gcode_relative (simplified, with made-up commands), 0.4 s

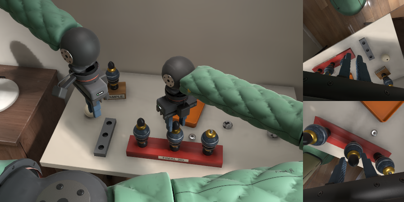R 554 -306 154, 0 0 -100, 72 -70 0, 36. L 439 -105 282, 0 0 -100, 58 81 0, 14. Base. Camera -78 -430 913, 67 21 -71, 28 -96 -2

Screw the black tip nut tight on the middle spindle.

T1 G91 G1 X-0.1 Y0.3 Z0.0 A-0.4 B-0.2 C1.4 S14.1
